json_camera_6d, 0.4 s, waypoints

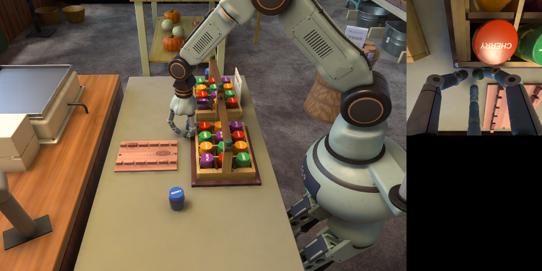R -66 -20 1121, -2 78 63, -46 55 -70, 32, tips 0 -22 146, 24 14 149, -19 11 146. Base. Camera 715, 1 -78 -63
{"arm": {"position": [-0.066, -0.020, 1.121], "rotation": [0.889, 0.298, -0.348, -0.458, 0.551, -0.697], "gripper": 0.032, "thumb": [0.000, -0.022, 0.146], "index": [0.024, 0.014, 0.149], "middle": [-0.019, 0.011, 0.146]}, "base": [0.000, 0.000, 0.000]}

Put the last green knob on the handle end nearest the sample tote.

{"arm": {"position": [-0.066, -0.021, 1.119], "rotation": [0.883, 0.306, -0.355, -0.468, 0.549, -0.693], "gripper": 0.036, "thumb": [0.000, -0.022, 0.146], "index": [0.028, 0.016, 0.149], "middle": [-0.019, 0.011, 0.147]}, "base": [0.000, -0.001, 0.000]}
